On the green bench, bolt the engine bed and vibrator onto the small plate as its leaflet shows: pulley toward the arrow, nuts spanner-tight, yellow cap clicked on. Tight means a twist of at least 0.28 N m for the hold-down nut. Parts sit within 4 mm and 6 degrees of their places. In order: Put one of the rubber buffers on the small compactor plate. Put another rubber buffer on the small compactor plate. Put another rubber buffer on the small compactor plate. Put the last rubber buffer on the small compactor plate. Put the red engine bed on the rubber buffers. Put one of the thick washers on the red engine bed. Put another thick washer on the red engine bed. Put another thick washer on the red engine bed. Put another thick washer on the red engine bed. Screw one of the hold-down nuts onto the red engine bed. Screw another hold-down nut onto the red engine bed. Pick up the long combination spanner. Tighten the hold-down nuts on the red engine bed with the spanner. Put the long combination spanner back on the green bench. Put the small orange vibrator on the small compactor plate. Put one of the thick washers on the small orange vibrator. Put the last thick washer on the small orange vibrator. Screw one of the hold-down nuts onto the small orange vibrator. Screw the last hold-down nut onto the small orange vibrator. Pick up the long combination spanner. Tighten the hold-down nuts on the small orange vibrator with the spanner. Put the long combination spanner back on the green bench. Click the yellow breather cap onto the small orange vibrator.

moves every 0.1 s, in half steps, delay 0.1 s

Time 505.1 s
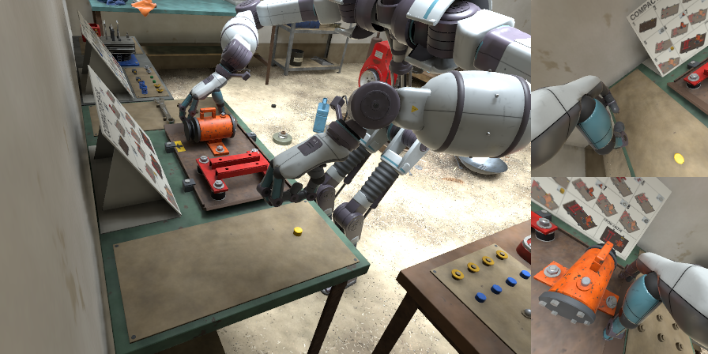C535 R460636531500600500409500458111t522493653i533622656m509626654e491567658 L524607385500600500593500537010t524463633i526420635m509446593e662541380

R427490553500498500500t499510500i500497498m500489500e517462539
R415496562t500510500i500496499m500489500e520464541
R411500565498498499500t500510500i500493500m500489500e521470537
R409500564t500511500i500490500m500489500e519474531
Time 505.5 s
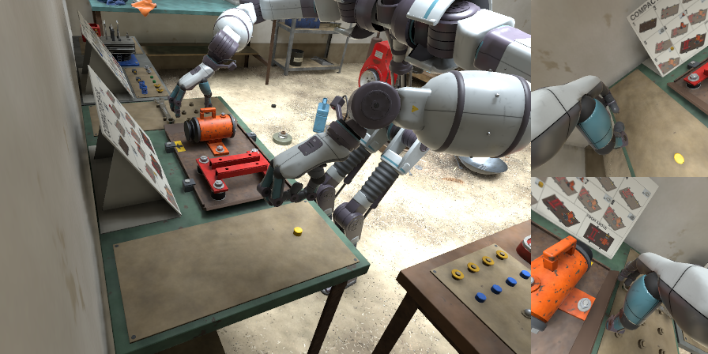C535 R445633542500600501410501457087t521507653i533616655m509612654e494560666 L524607385500600500593501537010t524463633i526420635m509446593e662541380

R412502563499498502500t500510500i500489500m500489500
R415502562t500509500i500489500m500489500
R425506556500498500500t500508500i500489500m500489500
R437506547t500508500i500489500m500489500
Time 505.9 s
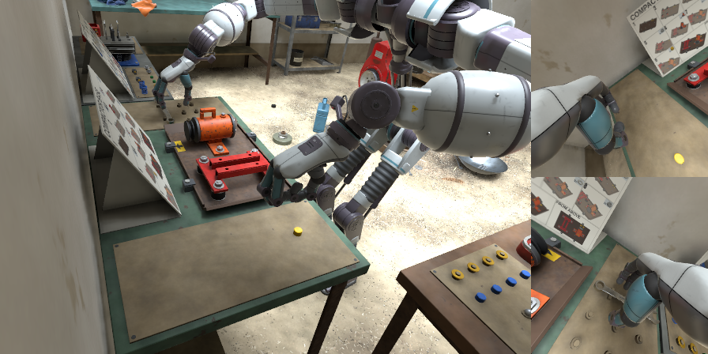C535 R426634555500600500410501456061t521519653i533602655m509598654e497556671 L524607385500600500593501537010t524463633i526420635m509446593e662541380

R454512534t500508500i500489500m500490500
R474518518t500508500i500489500m500495500
R489518508t500503500i500495500m500496500
Rt500503500i500496500
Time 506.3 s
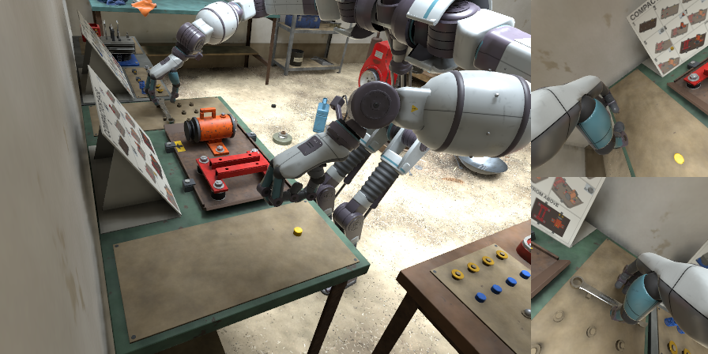C535 R416636563501600500411501455038t521528653i533588655m509586654e498556671 L524607385500600500593500537010t524463633i526420635m509446593e662541380

Rt500504499i500498499m500496499
Rt500501500i500499500m501500500
Rt500501500i501499500
R500506500
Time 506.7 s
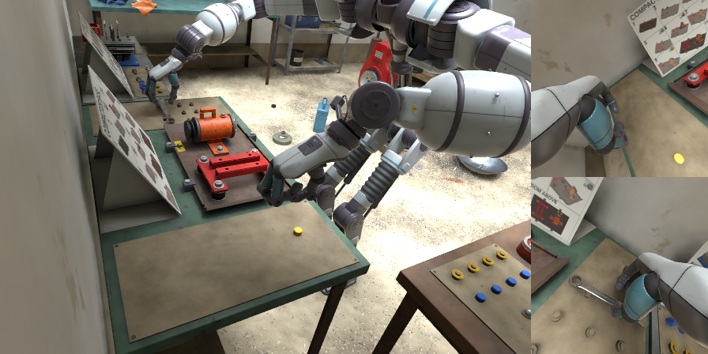C535 R415638563501600500411501455032t521532653i533585654m509583654e498556671 L524607385500600500593501537010t524463633i526420635m509446593e662541380

R500518500
R499528497
R499532497e496506495
R501528498
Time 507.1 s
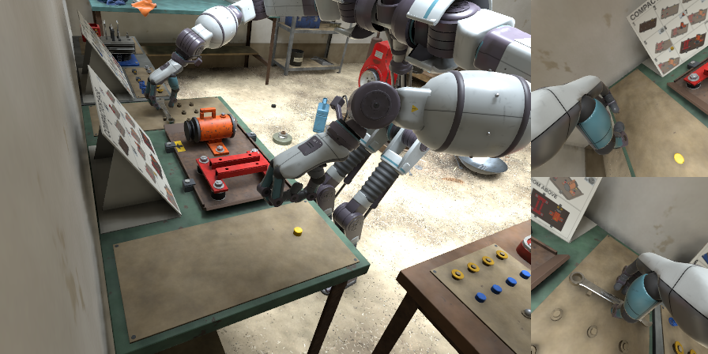C535 R415642563501600500411501455032t521532653i534584655m510584654e498557671 L524607385500600500593500537010t524463633i526420635m509446593e662541380

R500516500
R500506500
hold
hold
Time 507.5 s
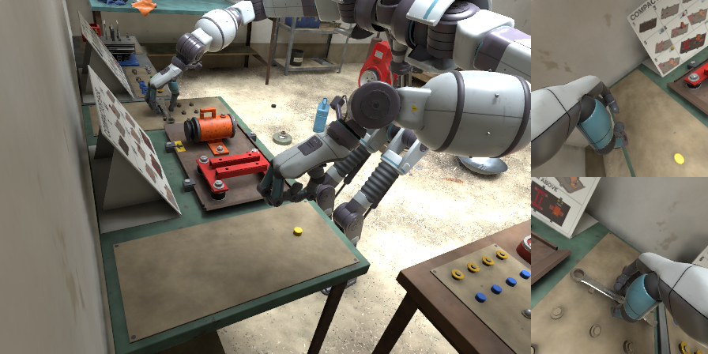C535 R415645563501600500411501455032t521532653i534584655m510584654e497558670 L524607385500600500593501537010t524463633i526420635m509446593e662541380

Rt500501500i500499500m500499500
Rt500505500i500495500m500495500
hold
Rt500505500i500495500m500495500
Rt500504500i500495500m500495500
Rt500504500i500495500m500495500
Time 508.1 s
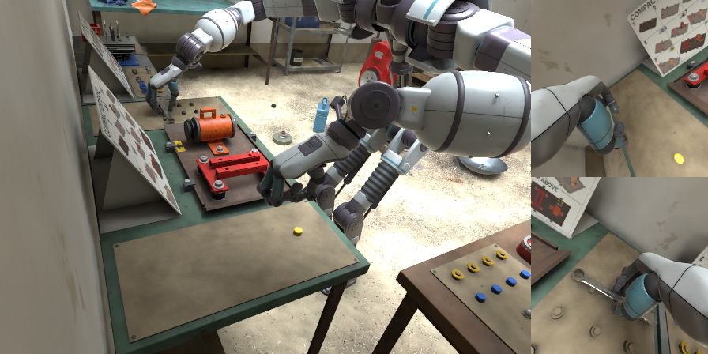C535 R415645563500600500411500455022t521537653i534579655m510579654e497558670 L524607385500600500593500537010t524463633i526420635m509446593e662541380

Rt500499500i499495500m500495500
Rt500503499i499498499m499499499
Rt501512496i499495498m499495497
Rt502522493i499492497m499492496
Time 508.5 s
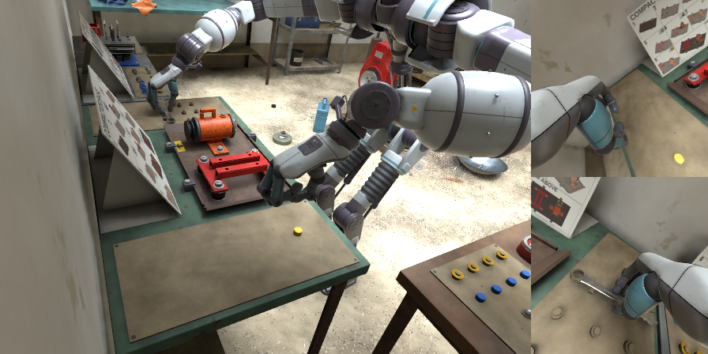C535 R415645563500600500411500455018t521537654i534575655m509575655e497558670 L524607385500600500593500537010t524463633i526420635m509446593e662541380

Rt503524492i498490497m499490496
Rt502523493
Rt502522493
Ri499489496
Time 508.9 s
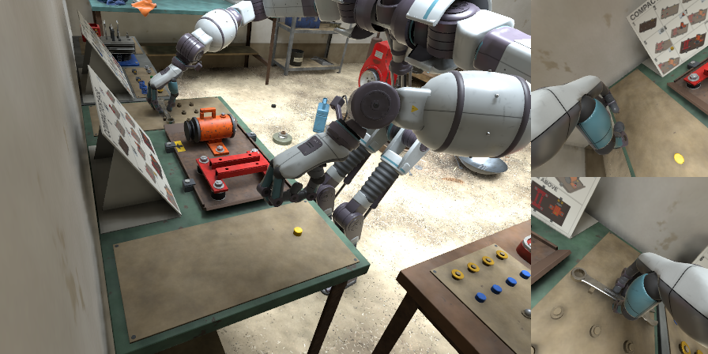C535 R415645563500600500411501455014t521541653i533575654m509575654e497558670 L524607385500600500593500537010t524463633i526420635m509446593e662541380

Rt502521493
hold
R500496500
R500490500
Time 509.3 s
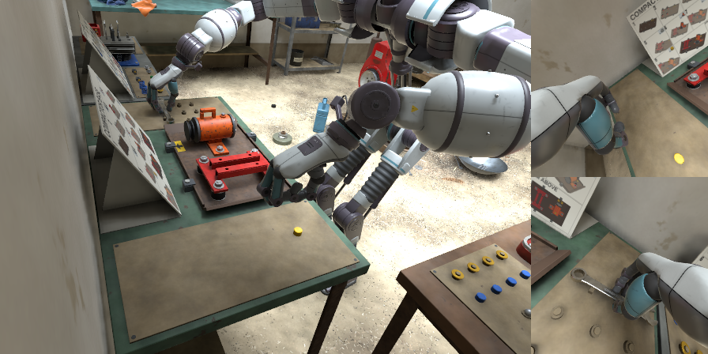C535 R415645563500600500411500455014t521541653i534575654m509575654e497558670 L524607385500600500593500537010t524463633i526420635m509446593e662541380

R500484500
R500480500
R500470500
R500456500
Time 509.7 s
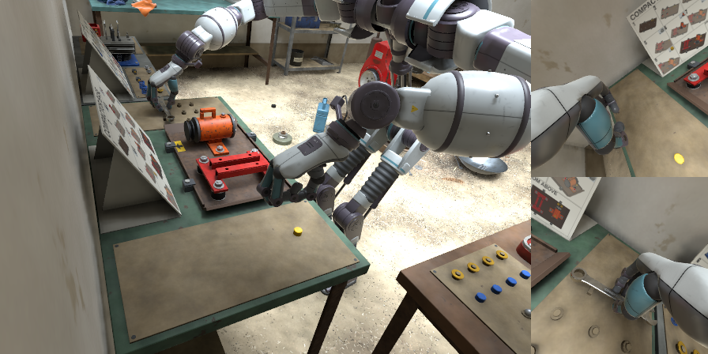C535 R415642563500600500411500455014t521541653i534575654m509575654e497557671 L524607385500600500593500537010t524463633i526420635m509446593e662541380

R500436500
R500420500
R501408498e503468511
R503406495500498500500e501468507
